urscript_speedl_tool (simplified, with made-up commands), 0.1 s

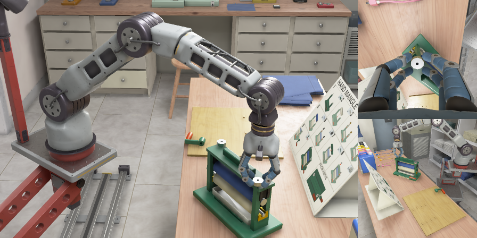R 209 742 1030, 0 100 0, -98 0 21, 20, tips 19 -18 147, 18 18 147, -18 18 147, -18 -18 147. Base. Camera 947, -1 47 88, 100 1 0

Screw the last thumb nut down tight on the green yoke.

speedl(in_tool([0.000, 0.000, 0.000, -0.01, 0.00, -2.08]), a=5)
rq_move(214)
set_thumb([0.000, 0.000, 0.000])
set_index([0.000, 0.000, 0.000])
set_middle([0.000, 0.000, 0.000])
set_ring([0.000, 0.000, 0.000])
set_base([0.000, 0.000, 0.00])
